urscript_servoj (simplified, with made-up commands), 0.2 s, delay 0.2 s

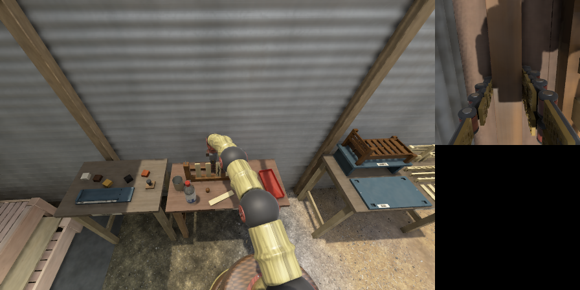R joints -7 75 15 38 0 51 -78, 824 93 33, 1 1 -100, -100 9 -1, 36. Torso joints 261. Camera 61 181 1082, 67 -11 -73, -15 -99 0
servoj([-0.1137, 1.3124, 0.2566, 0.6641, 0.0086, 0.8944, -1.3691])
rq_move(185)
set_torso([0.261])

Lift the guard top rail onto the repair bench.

servoj([-0.1139, 1.3155, 0.2576, 0.6637, 0.0090, 0.8916, -1.3694])
rq_move(152)
